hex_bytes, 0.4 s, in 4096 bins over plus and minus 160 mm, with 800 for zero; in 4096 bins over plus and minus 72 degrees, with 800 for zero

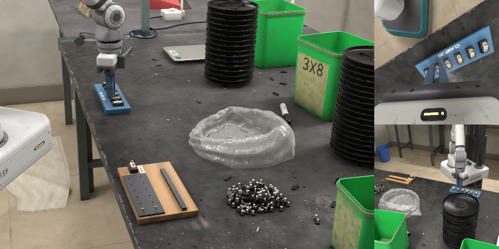R -200 580 1476, 0 100 0, 12 0 99, 10. Camera 1385, 1 42 91, 100 -3 0

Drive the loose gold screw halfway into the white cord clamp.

7EA7BE8077FB7FC2E0E91
